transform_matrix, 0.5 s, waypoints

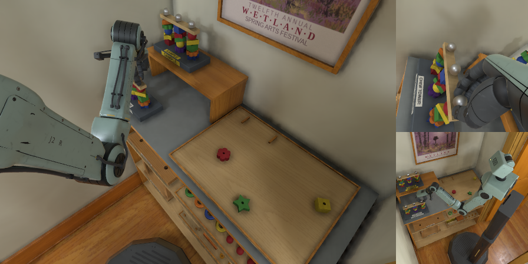R 602 203 173, 2 1 -100, 83 55 2, 16, tips 19 40 148, 31 74 150, 7 74 149, -13 49 75. Base. Camera 55 -283 678, 59 25 -76, 39 -92 0
matrix: -0.551 0.835 0.015 0.602 0.835 0.550 0.013 0.203 0.002 0.020 -1.000 0.173; gripper: 0.016; thumb: 0.019 0.040 0.148; index: 0.031 0.074 0.150; middle: 0.007 0.074 0.149; ring: -0.013 0.049 0.075
base: 0.000 0.000 0.000

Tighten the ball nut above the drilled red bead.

matrix: -0.038 0.999 0.024 0.603 0.999 0.038 -0.001 0.203 -0.002 0.024 -1.000 0.174; gripper: 0.001; thumb: 0.023 0.070 0.136; index: 0.029 0.058 0.144; middle: 0.007 0.058 0.143; ring: -0.013 0.050 0.069
